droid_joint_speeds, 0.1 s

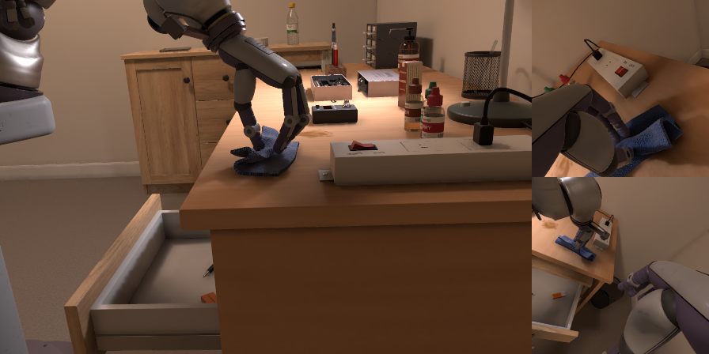R joints -44 37 108 -58 20 55, 477 137 960, 0 0 -100, 80 60 0, 106, tips 16 -12 136, 28 115 137, 6 116 138, -18 116 134. L joints 22 41 105 -112 29 119, 592 459 777, -2 -2 -100, -74 -68 2, 14, tips 16 -36 137, 24 -67 138, 5 -67 137, -13 -67 134. Camera 1140 126 942, -81 48 -32, 52 85 -5

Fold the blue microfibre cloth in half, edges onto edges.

[0.00, 0.00, 0.00, 0.00, 0.00, 0.00, 0.00, 0.000, 0.000, 0.000, 0.000, 0.000, 0.000, 0.000, 0.000, 0.000, 0.000, 0.000, 0.000, 0.02, 0.02, -0.03, -0.10, 0.01, 0.08, 0.74, 0.003, 0.010, -0.003, 0.002, -0.020, -0.003, 0.000, -0.019, -0.004, -0.002, -0.025, 0.001]
